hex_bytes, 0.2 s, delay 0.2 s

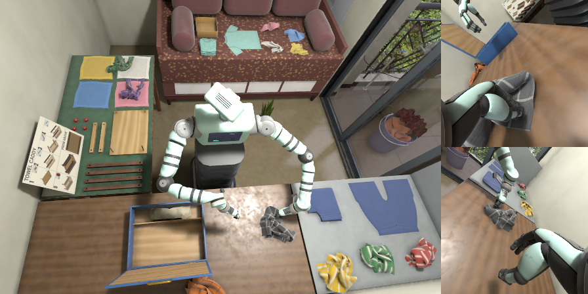R 191 1408 294, 0 100 0, 91 0 -41, 41, tips 13 13 104, 18 66 105, 4 66 105. L 530 1567 330, -2 100 -1, 93 2 37, 0, tips 13 -39 104, 19 -41 105, 4 -38 104. Base. Camera 1580, 8 89 45, 100 -9 0

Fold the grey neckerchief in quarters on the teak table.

8008008008008008007ED8008008008008008008008008008018147D3800800800A597F681F7FF7F57DF80A7FE7E37F5800800800
